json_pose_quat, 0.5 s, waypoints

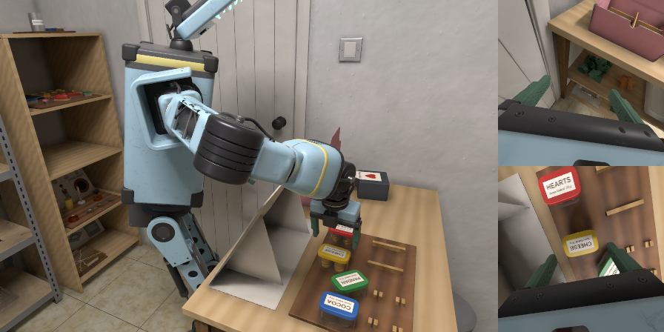R 388 -407 916, 15 16 -98, 75 -67 1, 94. L 280 231 817, 79 -21 -57, -26 -97 0, 110. Base. Camera 67 -1059 1418, 14 91 -39, 99 -16 -3
{"right": {"position": [0.388, -0.407, 0.916], "rotation": [0.042, -0.907, -0.406, -0.103], "gripper": 0.094}, "left": {"position": [0.280, 0.231, 0.817], "rotation": [0.059, 0.880, -0.115, 0.457], "gripper": 0.110}, "base": [0.000, 0.000, 0.000]}

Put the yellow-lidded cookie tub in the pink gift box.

{"right": {"position": [0.395, -0.396, 0.866], "rotation": [0.043, -0.902, -0.417, -0.102]}, "left": {"rotation": [0.058, 0.879, -0.116, 0.458]}}
